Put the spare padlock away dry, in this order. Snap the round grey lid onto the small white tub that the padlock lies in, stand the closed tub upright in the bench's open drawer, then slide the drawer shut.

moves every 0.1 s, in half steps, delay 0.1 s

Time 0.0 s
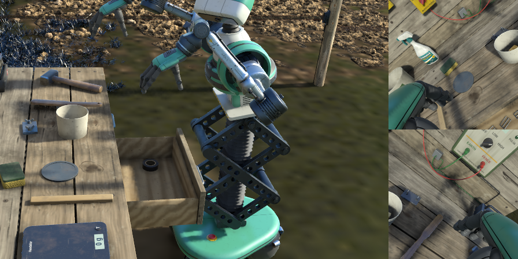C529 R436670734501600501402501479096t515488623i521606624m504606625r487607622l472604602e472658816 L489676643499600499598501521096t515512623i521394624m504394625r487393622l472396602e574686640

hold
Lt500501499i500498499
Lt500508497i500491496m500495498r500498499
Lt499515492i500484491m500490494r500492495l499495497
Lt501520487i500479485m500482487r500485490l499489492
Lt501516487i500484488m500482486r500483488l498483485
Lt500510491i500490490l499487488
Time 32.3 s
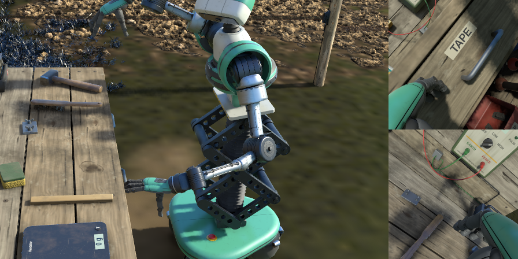C529 R437670734500600501402501479096t515488623i521606624m504606625r487607622l472604602e472658816 L478779626455589490588542476096t515528614i522378614m504378615r487379613l472383592e580749680

L476494496
L476494496r490478484
L474494495r489477483
L470496494
L496502501500500500500r487474482
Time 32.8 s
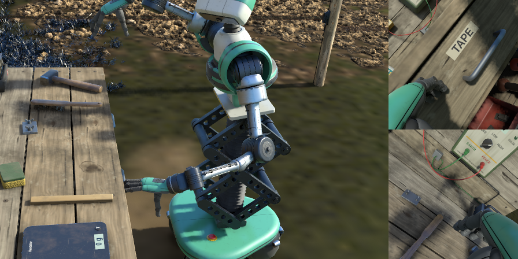C529 R437670734500600501402500479096t515488623i521606624m504606625r487607622l472604602e472658816 L476778626454588490587543476096t515528614i522378614m504378615r490383613l472383592e578749679

L497500501501500496500
L492496499r488475482
hold
hold
L486494497
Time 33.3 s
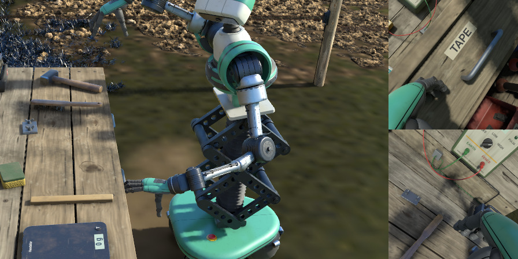C529 R437670734500600501402501479096t515488623i521606624m504606625r487607622l472604602e472658816 L477779626454588491587543475096t515528614i522378614m504378616r487377611l472383592e579749680

R496502501 Lr489478484
L500492500r489479484
L521490505
L547486510
L573484515r493488489
L588478516r507507507
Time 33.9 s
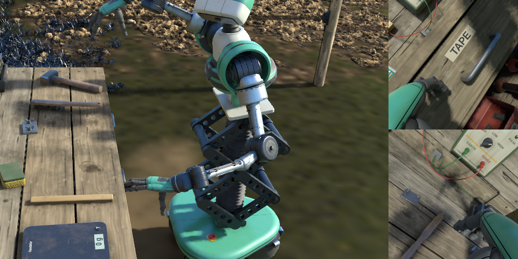C529 R436670734501600501402501479096t515488623i521606624m504606625r487607622l472604602e472658816 L482777627454588490587542475096t515528614i522378614m504378616r477358597l472383592e584749682

L586470515501498498500r510514513
L569472514r509515512
L549480511r504513508
L525488507
Lr501505502
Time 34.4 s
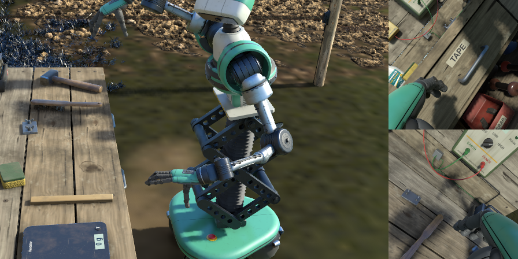C529 R437670734501600501402501479096t515488623i521606624m504606625r487607622l472604602e472658816 L501771631455589490588541476096t515528614i522378614m504378616r486373609l472383592e598746690

L502498501
hold
hold
hold
hold
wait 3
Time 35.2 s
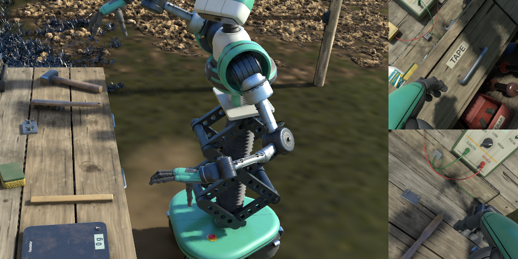C529 R436670734501600501402501479096t515488623i521606624m504606625r487607622l472604602e472658816 L503770632456589490588541476096t515528614i522378614m504378616r487378611l472383592e598746691

hold
hold
hold
hold
hold
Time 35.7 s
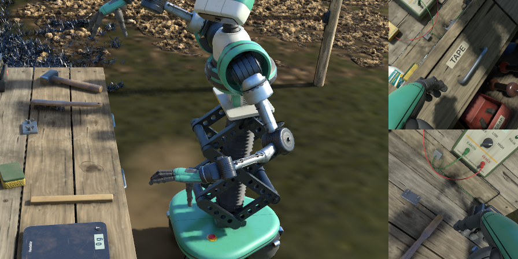C529 R436670734501600501402501479096t515488623i521606624m504606625r487607622l472604602e472658816 L503770632456589490588541476096t515528614i522378614m504378616r487378611l472383592e598746691

hold
hold
hold
hold
hold
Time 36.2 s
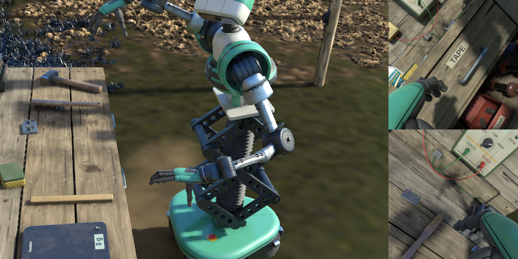C529 R436670734501600501402501479096t515488623i521606624m504606625r487607622l472604602e472658816 L503770632456589490588541476096t515528614i522378614m504378616r487378611l472383592e598746691

done
